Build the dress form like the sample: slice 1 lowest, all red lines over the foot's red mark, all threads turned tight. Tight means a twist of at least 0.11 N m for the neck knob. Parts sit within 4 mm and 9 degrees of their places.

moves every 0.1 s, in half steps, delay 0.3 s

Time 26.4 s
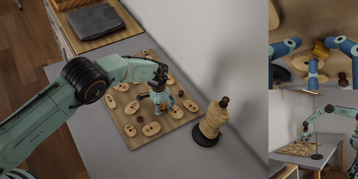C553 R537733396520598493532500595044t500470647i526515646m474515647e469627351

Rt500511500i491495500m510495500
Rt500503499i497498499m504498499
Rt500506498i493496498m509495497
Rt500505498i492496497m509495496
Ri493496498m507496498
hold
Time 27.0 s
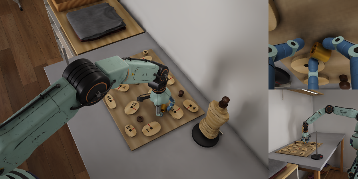C553 R538734396520598493532500595033t500476646i521512646m479512647e470627351

hold
hold
hold
hold
hold
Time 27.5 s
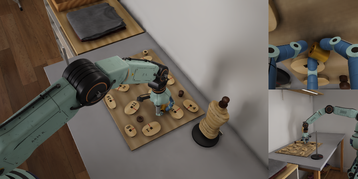C553 R538734396520598493532500595025t500481644i520509645m481509646e470627351

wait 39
R500494500
R500482500
R500460500
R499438499t500501500i495499498m505499498
R499436499496496499500i497499499m503499499
R499452499489488495500t500502500i498499500
R499474499484482490500t500497502i504502503m496502503
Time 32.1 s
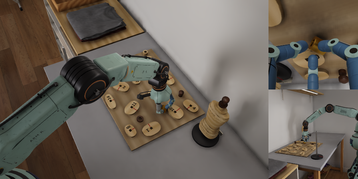C553 R538724396521598493532500595018t500482645i514508644m486508644e468622350

R500490500480478489500t500500501i500500501m500500501
R500498497479478488500t500498501i502502502m497501502
R500502497477480489500t500503499i496498499m504498499
R499500499479480490500t500500501i500500501m500500501
R499500499479478490500t500504499i496498498m504498498
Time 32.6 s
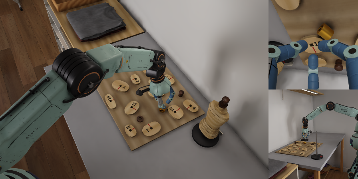C553 R538719395530594483516512598019t500481646i515508645m486508645e465618352

R499500499476478490500t500499501i503501501m497502501
R499500499476480490500m497502501
R500500497476482490500
R497502497476482493500
R499502499474482495500
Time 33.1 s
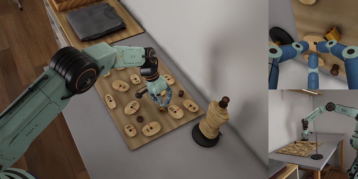C553 R538719394542586471499532595018t500482646i515508645m486508646e461621356

R499500499473482493500
R499502499473482493500
R499500499473484493500
R499500499473484493500
R497502500473484496500
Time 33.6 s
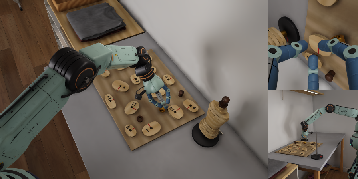C553 R538719393553575460485554583021t500482646i516509646m484509646e459626360

R499502499473486496500
R499502499472486495500
R497502500470486496500
R497504500469488498500
R499502499472488498500
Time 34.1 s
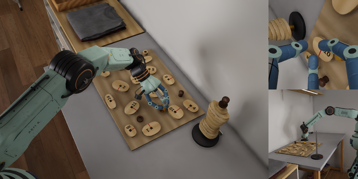C553 R538719393562561451477574563021t500482646i516509646m484509646e456633364

R499502499472488498500
R499504499472490498500
R499504499472492498500
R499502499476494499500
R500502500484496499500
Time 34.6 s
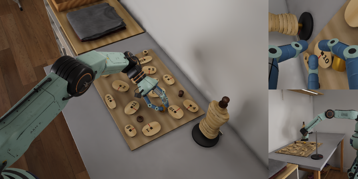C553 R538719392569546443472588538021t500482646i516509646m484509646e454642367

R500500500490496499500
hold
R500500500500500500500
hold
hold
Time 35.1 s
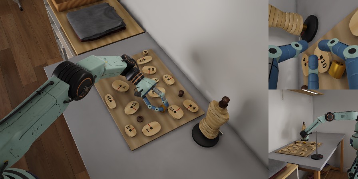C553 R538719392571537441471593524021t500482646i516509646m484509646e453647368

R500500500503502500500t500490500i509505500m491505500
R500500500508502500500
R500500500517504500500
R499500501523506500500
R499500501528510500500
R499502501533512501500
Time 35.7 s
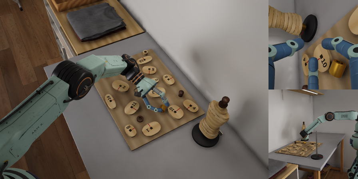C553 R537719392570541442472591531039t500472646i524513646m477514646e454645368

R500502503535512501500
R500502503537514502500
R499502501535516504500
R499502501533516504500
R499502501533518504500
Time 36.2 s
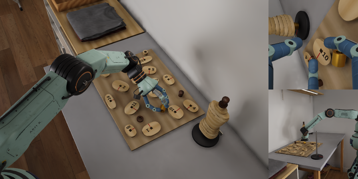C553 R537720393564558449478577560041t500472646i525514646m475514646e455635365

R500502503534518505500
R500502503534518505500
R499502501531520505500
R499504501530520507500
R499504504531522508500
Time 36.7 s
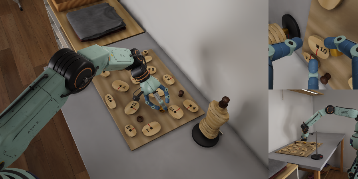C553 R536722394554575461490551585041t500472646i525514646m475514646e458627361

R500502503531522508500
R500504503528522508500
R499504504528522508500
R499504504527524509500
R497504503527524512500
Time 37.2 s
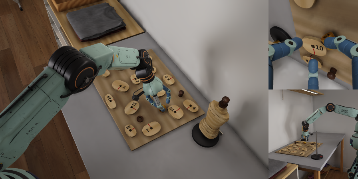C553 R536723395542587474507525596041t500472646i525514646m475514646e461621357

R499504504527524512500
R500502503523522511500
R499502504517518508500
R500502503513514507500
R499502501509508506500
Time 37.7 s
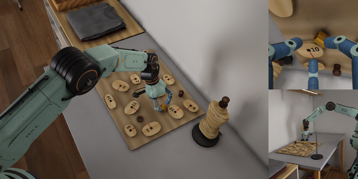C553 R535724397530594487525506597041t500472646i525514646m475514646e464618353

hold
hold
R503514497
R504528496501500501500
R508538494
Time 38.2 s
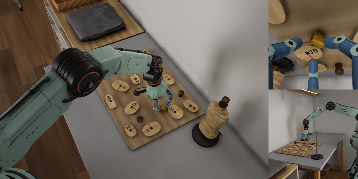C553 R535724397526596491532500595041t500472646i525514646m475514646e465618351

R510542496501500501500
R507538496
R506524497
R504512499
hold
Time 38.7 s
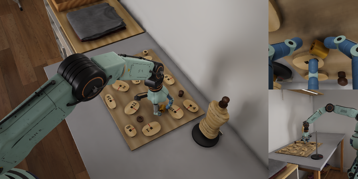C553 R536734396525597492532500595041t500472646i525514646m475514646e468624352

Ri500501501
Rt500505500i496499501m505497500
Rt500510500i491496501m509495500
Rt500502499i498500500m502499499
Rt500504498i494497498m506496497
Rt500506497i491495495m510494495
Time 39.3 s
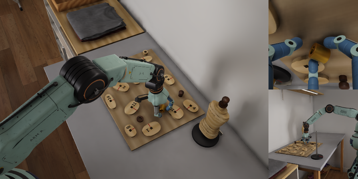C553 R537735396525597492532499595037t500474646i524513646m477513646e468626352

Rt500509497i488493495m512493495
Ri488494495m512494495
Rt500504499
hold
hold
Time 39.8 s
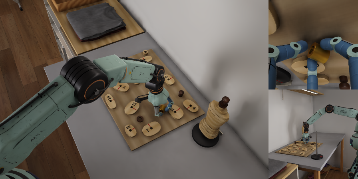C553 R537735396525597492532500595022t500484643i520508645m481507645e468626352

hold
hold
hold
hold
hold
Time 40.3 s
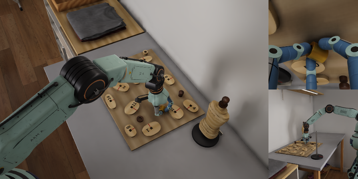C553 R537735396525597492532500595020t500487643i520507645m481506644e468626352

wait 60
R500488500
R500476500
R499456499
R499446499499498499500
R499452501496488496500
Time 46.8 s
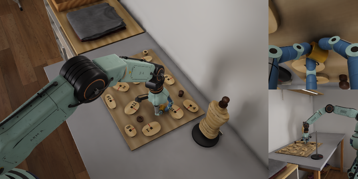C553 R537733396525597492532499595020t500487643i520507645m481506644e468624351

R499470501493480493500
R499486501493476490500
R500496500491472489500
R499500501489472489500
R499502501489472489500
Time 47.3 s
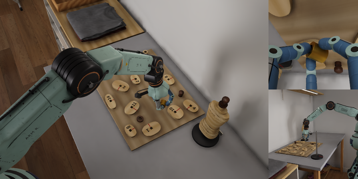C553 R537723396531595492519502598020t500487643i520507645m481506644e465616350

R497502500489472489500
R497502500489474489500
R499500501487474487500
R499500501486474489500
R499502501484474488500
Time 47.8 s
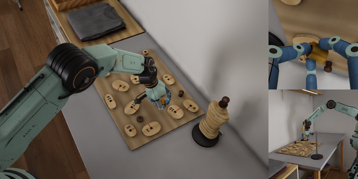C553 R537724396544590492491513599020t500487643i520507645m482506644e462613352

R499502501486474489500
R499502501486474489500
R499502501483476489500
R497502500483476489500
R497502503481476488500
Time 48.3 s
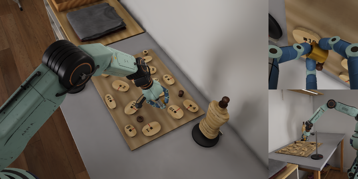C553 R537724396554584492471528592020t500487643i520507645m482506644e460613353

R499500501481476488500
R499502501481478488500
R499502501481478488500
R497502503480478489500
R499500501480478489500
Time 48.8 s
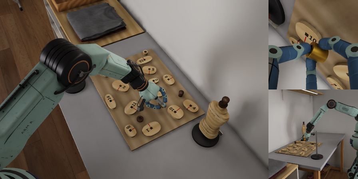C553 R537724397565576491456547577020t500487643i520507645m482506644e458613356

R499502501479480488500
R497504500479480488500
R496502501477480489500
R497502503477480489500
R499502501477482489500
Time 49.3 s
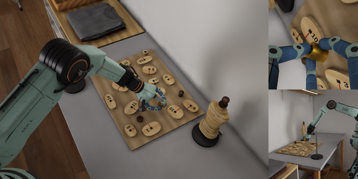C553 R537725397575566491447566553020t500487643i520507645m482506644e456616358

R499502501476482488500
R499502501476484488500
R499504501476484488500
R497502503476484488500
R496502501477486489500
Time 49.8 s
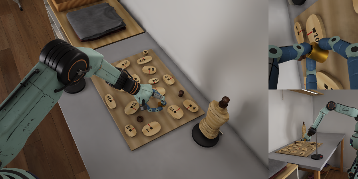C553 R536725397582557491448580529020t500487643i520507645m482506644e455619361

R497502500480488492500
R500502500486492495500
R500500500491496494500
hold
R499500501499498499500
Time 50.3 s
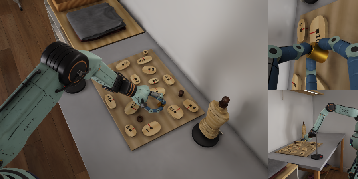C553 R536725398587548491452588507020t500487643i520507645m482506644e454623363

hold
hold
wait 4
R500512500
R500526500
R500534500
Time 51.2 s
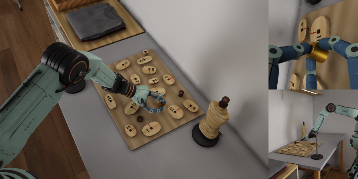C553 R536725398588547492454589504020t500487643i520507645m482506644e454623363

R500532500
R500526500
R500516500t500497501i492500498m508501498
Rt500499500i490498496m510499496
Ri489498496m511499496
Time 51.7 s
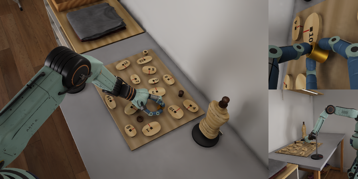C553 R536733398588547491454589504020t500487643i520507645m482506644e455630365

Rt500501499
hold
hold
hold
hold
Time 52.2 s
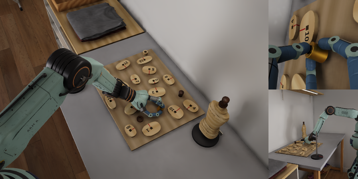C553 R536734398588547492454589504020t500486642i519506644m481505644e455631365

hold
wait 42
R500502500
R497504500
R494504500
R493504502
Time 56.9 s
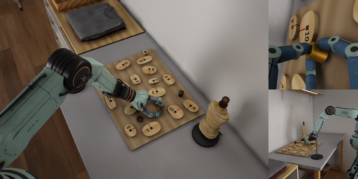C553 R536734398588547492454589504020t500486642i519506644m481505644e455631365

R493504502
R494504500i492499497m508499497
R497502500i497500499m503500499
R497498500t500499500i501501500m499501500
Rt500497500i503502500m497502500
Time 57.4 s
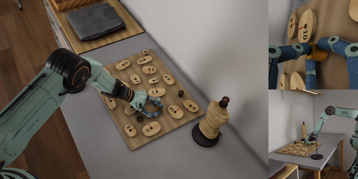C553 R534734398588546492454589504020t500486642i520506644m481505644e454631365

Rt500493501i504503500m496503500
Rt500489503i505506501m495506501
Rt500490504i503506502m497506502
Rt500493503m498506502
Rt500496502i500503501
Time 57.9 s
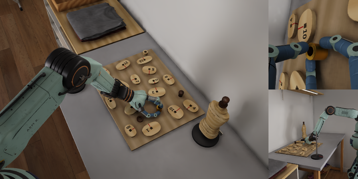C553 R534734398588547492454589504031t500480643i524509645m477508645e454631365

Rt500497501i500503501
hold
Ri500503500
Ri500504500
R500500500
R494494500
R487484502
R477468503501500501500
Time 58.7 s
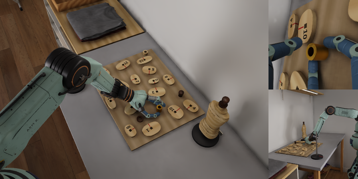C553 R534734398588547492454589504041t500471647i525513646m475514647e454630365

R473458502500500503500t500501500i500499500m501500500
R477460500500500511500i499498500
R487470499500502523500
R500482497502502532500
R508488497503500537500i500499500
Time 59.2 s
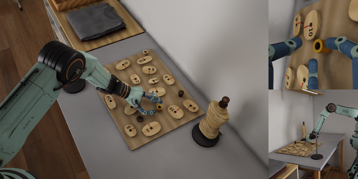C553 R528726399586550492450587505041t500472647i525516647m476514647e450620364

R510490496503500537500
R510490496503500537500
R510492496502500538500
R510492496502500538500
R508492497503500537500
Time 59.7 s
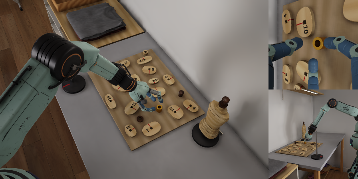C553 R529723398566575493425566508040t500472647i524514647m476514647e454610356

R508492497503500537500
R510492496502500538500
R508494494502500538500
R507494496505498538500
R508496497503498537500
